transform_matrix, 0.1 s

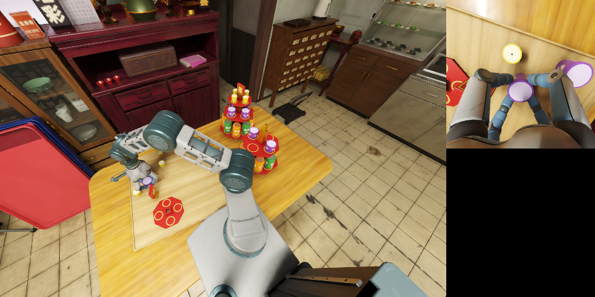R 538 282 803, 0 0 -100, 83 -56 0, 46, tips 0 -32 156, 32 0 157, 0 33 157, -33 0 157. Base. Camera 6 124 1545, 54 -32 -78, -51 -86 0
matrix: 0.561 0.828 0.000 0.538 0.828 -0.561 0.005 0.282 0.004 -0.003 -1.000 0.803; gripper: 0.046; thumb: 0.000 -0.032 0.156; index: 0.032 0.000 0.157; middle: 0.000 0.033 0.157; ring: -0.033 0.000 0.157
base: 0.000 0.000 0.000

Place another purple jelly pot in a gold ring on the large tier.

matrix: 0.561 0.827 0.000 0.538 0.827 -0.561 0.005 0.282 0.004 -0.003 -1.000 0.823; gripper: 0.031; thumb: 0.000 -0.027 0.155; index: 0.019 0.000 0.152; middle: 0.000 0.020 0.153; ring: -0.020 0.000 0.153
